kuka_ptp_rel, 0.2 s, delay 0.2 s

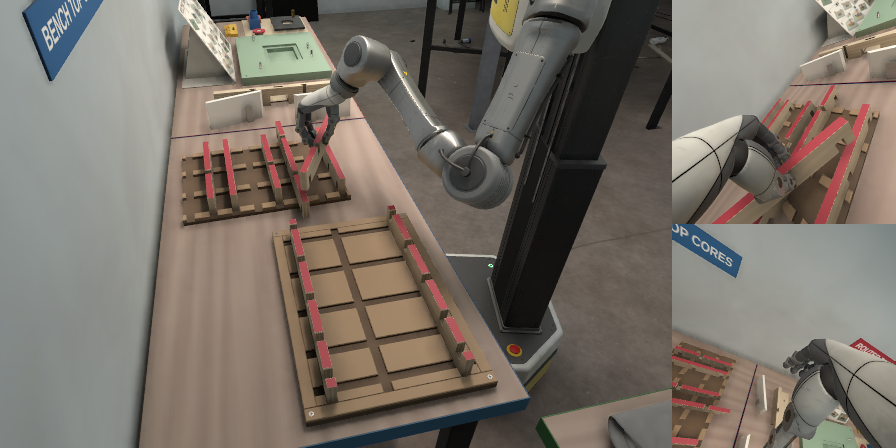R joints 91 56 -52 104 -107 96 -117, 597 -111 1356, 0 0 -100, 100 0 0, 104, tips 9 -10 133, 25 112 135, 7 113 135, -11 113 131. L joints 18 33 -42 127 12 -87 45, 530 151 980, 0 1 -100, -98 22 0, 10, tips 16 -37 134, 25 -64 135, 6 -63 135, -11 -62 131. Torso joints 875. Base. Camera 428 1145 1526, 5 -78 -63, -100 -6 -1

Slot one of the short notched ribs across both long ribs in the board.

R: PTP_REL {A1 0.00, A2 -0.07, A3 -0.03, A4 -0.11, A5 -0.03, A6 -0.02, A7 -0.05}
L: PTP_REL {A1 -2.48, A2 14.91, A3 2.57, A4 -0.76, A5 22.35, A6 14.96, A7 -23.08}
L: GRIP(0.0)
